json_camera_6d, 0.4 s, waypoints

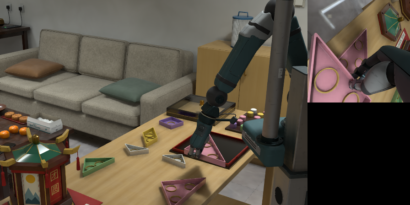R 166 192 1587, 0 68 73, -60 58 -54, 0, tips 15 41 125, 22 55 125, 4 54 125. Base. Camera 834, 1 -94 -33
{"arm": {"position": [0.166, 0.192, 1.587], "rotation": [0.797, 0.444, -0.410, -0.605, 0.582, -0.544], "gripper": 0.000, "thumb": [0.015, 0.041, 0.125], "index": [0.022, 0.055, 0.125], "middle": [0.004, 0.054, 0.125]}, "base": [0.000, 0.000, 0.000]}

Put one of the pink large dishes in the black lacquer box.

{"arm": {"position": [0.166, 0.191, 1.588], "rotation": [0.798, 0.443, -0.410, -0.603, 0.584, -0.543], "gripper": 0.001, "thumb": [0.016, 0.062, 0.116], "index": [0.020, 0.042, 0.120], "middle": [0.004, 0.048, 0.122]}, "base": [0.000, 0.000, -0.246]}
